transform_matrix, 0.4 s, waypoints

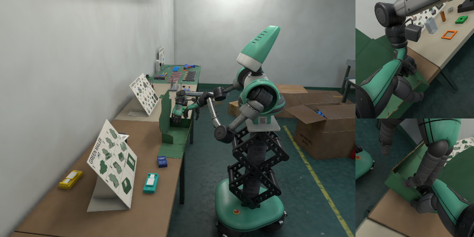R 541 -110 40, 11 -8 -99, -2 100 -9, 4, tips 15 39 124, 20 59 125, 4 58 124, -12 57 121, -27 57 109. L 441 -100 98, 8 -3 -100, -95 31 -9, 60, tips 15 -9 124, 21 -84 126, 4 -85 125, -13 -85 121, -28 -87 109. Base. Camera 319 1517 824, 13 -90 -41, -99 -14 0
right matrix: -0.993 -0.020 0.115 0.541 -0.030 0.996 -0.083 -0.110 -0.113 -0.086 -0.990 0.040; gripper: 0.004; thumb: 0.015 0.039 0.124; index: 0.020 0.059 0.125; middle: 0.004 0.058 0.124; ring: -0.012 0.057 0.121; little: -0.027 0.057 0.109
left matrix: -0.307 -0.948 0.082 0.441 -0.952 0.306 -0.026 -0.100 0.000 -0.086 -0.996 0.098; gripper: 0.060; thumb: 0.015 -0.009 0.124; index: 0.021 -0.084 0.126; middle: 0.004 -0.085 0.125; ring: -0.013 -0.085 0.121; little: -0.028 -0.087 0.109
base: 0.000 0.000 0.000

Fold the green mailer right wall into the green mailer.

right matrix: -0.993 -0.019 0.115 0.541 -0.029 0.996 -0.082 -0.110 -0.113 -0.085 -0.990 0.041; gripper: 0.000; thumb: 0.016 0.061 0.114; index: 0.020 0.046 0.120; middle: 0.005 0.047 0.118; ring: -0.011 0.053 0.119
left matrix: -0.319 -0.944 0.081 0.443 -0.948 0.318 -0.027 -0.100 0.000 -0.086 -0.996 0.081; gripper: 0.061; little: -0.027 -0.087 0.109
